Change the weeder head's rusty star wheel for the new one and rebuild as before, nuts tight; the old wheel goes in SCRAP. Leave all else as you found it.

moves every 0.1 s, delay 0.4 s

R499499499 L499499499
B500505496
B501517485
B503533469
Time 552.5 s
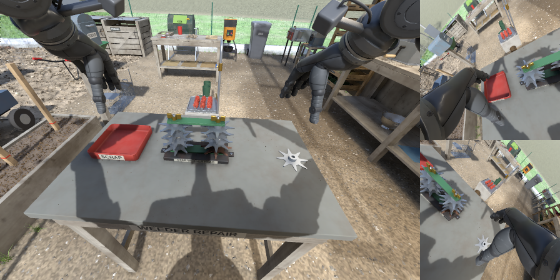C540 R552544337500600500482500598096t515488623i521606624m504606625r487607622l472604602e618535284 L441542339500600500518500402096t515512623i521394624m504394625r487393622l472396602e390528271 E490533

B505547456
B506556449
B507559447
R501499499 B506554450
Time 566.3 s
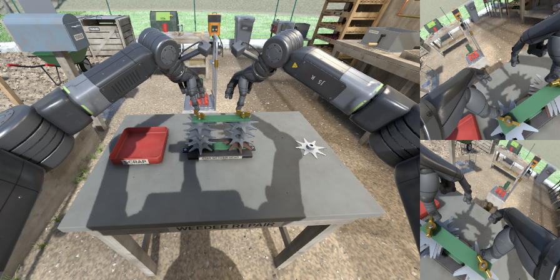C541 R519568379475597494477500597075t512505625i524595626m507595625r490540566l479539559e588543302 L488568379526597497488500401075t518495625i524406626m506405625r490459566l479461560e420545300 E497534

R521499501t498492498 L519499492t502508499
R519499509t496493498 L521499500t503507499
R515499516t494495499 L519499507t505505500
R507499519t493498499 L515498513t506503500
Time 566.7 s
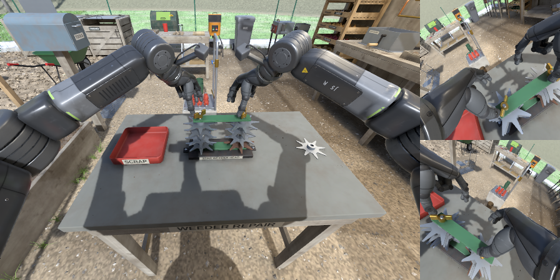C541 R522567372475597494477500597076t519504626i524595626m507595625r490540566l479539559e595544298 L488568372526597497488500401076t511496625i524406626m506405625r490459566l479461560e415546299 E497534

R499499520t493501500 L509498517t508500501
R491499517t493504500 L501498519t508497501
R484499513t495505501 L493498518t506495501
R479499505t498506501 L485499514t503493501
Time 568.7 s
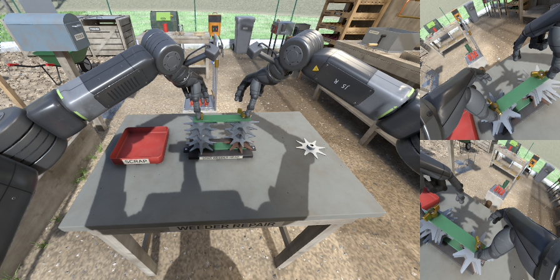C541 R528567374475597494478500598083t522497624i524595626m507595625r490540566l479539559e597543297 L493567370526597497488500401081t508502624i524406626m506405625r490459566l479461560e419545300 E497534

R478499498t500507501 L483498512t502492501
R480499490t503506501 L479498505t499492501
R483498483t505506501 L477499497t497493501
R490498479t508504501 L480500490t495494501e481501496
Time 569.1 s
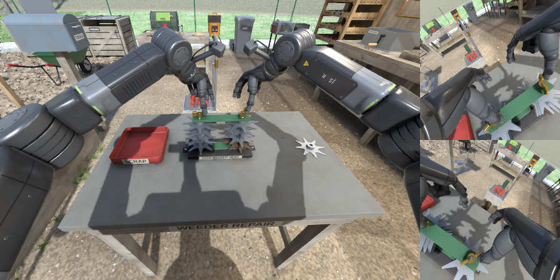C541 R526567382475597494478501597086t512494623i524595626m507595625r490540566l479539559e590543301 L496567377526597496487500401088t516509623i524406626m506405625r490459566l479461560e426545302 E497534

R497498477t510500501 L483500484t492497501e478500494
R506498479t508496501 L491499479t491500500
R514498484t502496500 L498499478t492504499
R518498492t499497500 L508499480t495506499
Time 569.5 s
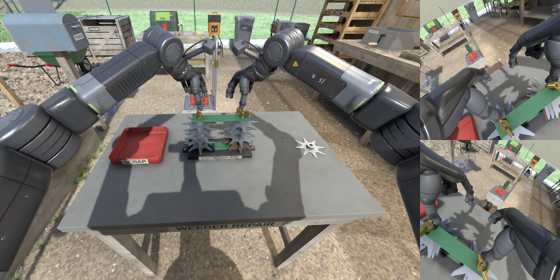C541 R520567379475597494477500597078t507502624i524595626m507595625r490540566l479539559e588542302 L490567380526597497488500401080t522501624i524406626m506405625r490459566l479461560e423545301 E497534

R520499500 L514499485t500504500
R518499508 L518499492t502503500
R514499514 L519499499
R507499512t499500500 L515498502
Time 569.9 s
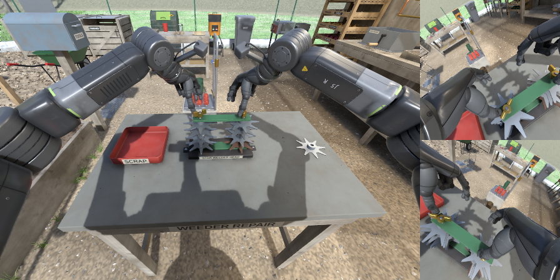C541 R522567372475597494478500597079t517501625i524595626m507595625r490540566l479539559e595543298 L487567373526597497488500401076t514497625i524406626m506405625r490459566l479461560e416545299 E497534

R502499506 Lt501500500
hold
hold
L499499499
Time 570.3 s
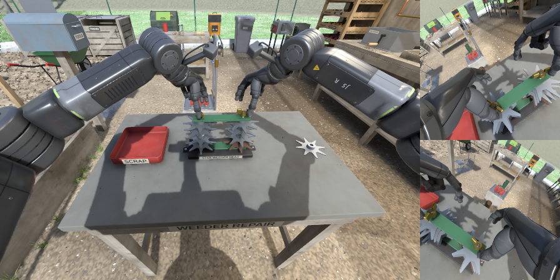C541 R529567375475597494478500597081t516499625i524595626m507595625r490540566l479539559e597543297 L493567370526597497488500401081t514501625i524406626m506405625r490459566l479461560e418545300 E497534

R499499498500499499500t500503500i500497500m500497500 L499500498500501501500t500498500i500503500m500503500
R498500493501497497500t500508500i500492500m500491500 L498500495501505503500t500492500i500508500m500509500
R496500488502494494500t500511500i500489500m500488500 L496500491502509506500t500489500i500511500m500512500
R495500484503492493500t500511500i500489500m500488500 L494500489502511507500t500490500i500511500m500512500
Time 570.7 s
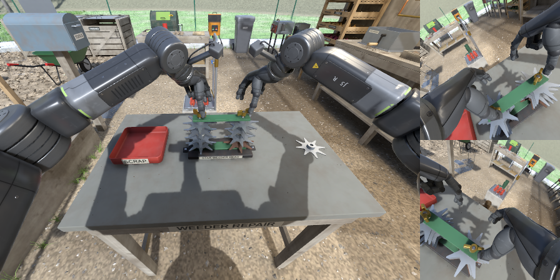C541 R529567376475597494477500597081t515499625i524595626m507595625r490540566l479539559e596543298 L495567371526597497488500401081t515501625i524406626m506405625r490459566l479461560e420545301 E497534

R494500483503492493500t500511500i500489500m500488500 L493500489502511507500t500490500i500511500m500512500
R495501484503492493500t500510500i500488500m500488500 L494501489502511507500t500491500i500512500m500512500
R494500484502492493500t500502500i500495500m500495500 L495501489502511507500t500498500i500505500m500505500
R495500484502492493500t500502500i500494500m500495500 L494501489502512507500t500497500i500506500m500505500
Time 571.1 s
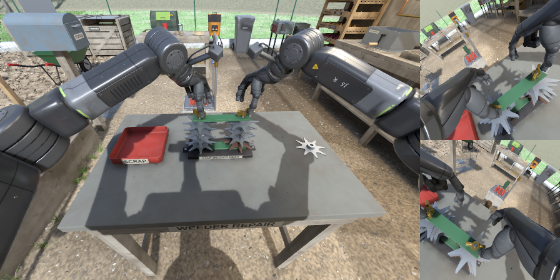C541 R529567374479598494474500596066t515506625i524587626m507587625r490540566l479539559e597543297 L494567369522598497482501402066t515494625i524413626m506413625r490459566l479461560e419544300 E497534

R495500486502493493500t500503500i500494500m500495500 L494500490502511507500t500497500i500506500m500505500
R497500490501495495500t500504500 L496500493t500496500
Rt500505500i500494500m500495500 Lt500495500i500506500m500505500
Rt500505500i500494500m500495500 Lt500494500i500506500m500505500
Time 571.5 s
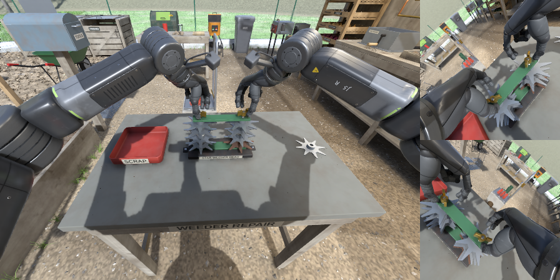C541 R528568368489599496463499593042t515517625i524574626m507573625r490540566l479539559e598542297 L492568365511599497467501406043t515484625i524426626m506427625r490459566l479461560e417544300 E497534

Rt500505500i500494500m500495500 Lt500494500i500506500m500505500
Rt500506500i500494500m500495500 Lt500494500i500506500m500505500
Rt500506500i500494500m500495500 Lt500494500i500506500m500505500
Rt500506500i500494500m500494500 Lt500494500i500507500m500505500
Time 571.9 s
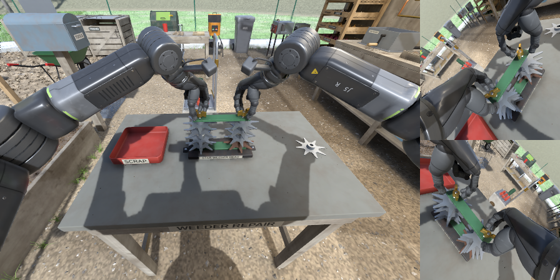C541 R527568365496600497457501590034t515519625i524568626m507568625r490540566l479539559e598541296 L490568363505600498458500409035t515482625i524432626m506432625r490459566l479461560e415544299 E497534

Rt500506500m500494500 Lt500494500i500501500m500505500
Rt500506499i500499499m500500499 Lt500493500i499500499m500500499
Rt500506500 Lt500493500
Rt500504499i499495499m499496499 Lt500497499i499505499m500503499
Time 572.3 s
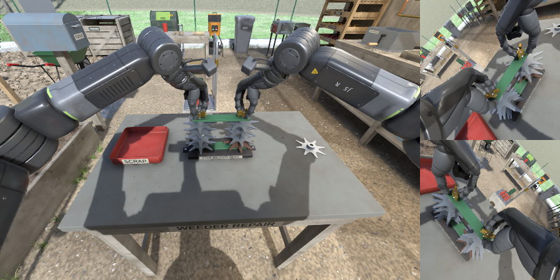C541 R527568365496600497456501590019t515527625i524560626m507561626r490540566l479539559e598541296 L490568363505600498458500409019t515474625i524440626m506439626r490459566l479461560e415544299 E497534

Rt500508498i498491498m499491498r500500498l500500499 Lt501494497i499508498m500507498r500500499l500500498
Rt501509497i498490497m499490497r500500497l501500497 Lt501489496i499511497m500510497r500500497l501500497
Rt501510496r500500497 Lt501489497i499509497m500508497
Rt501512496r500500497l501501497 Lt501488496r500500497l501499497
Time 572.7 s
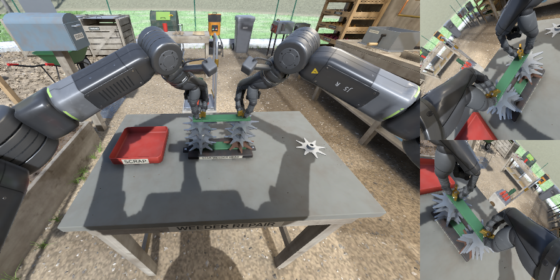C541 R527568365496600497456501590013t515532625i524559626m507561625r490540566l479539559e598541296 L490568363505600498458500409012t515467625i524440626m506440625r490459566l479461560e416544299 E497534

Rt501514495i498492497m500492496r500500497 Lt502486496i498508497m499507497r500500497
Rr500500497l500500498 Lt502486495m499508496l500500498
Rm500491496r500500497l500500498 Lr500500497l500500498
Ri498491497l500500498 Li498509497l500500498
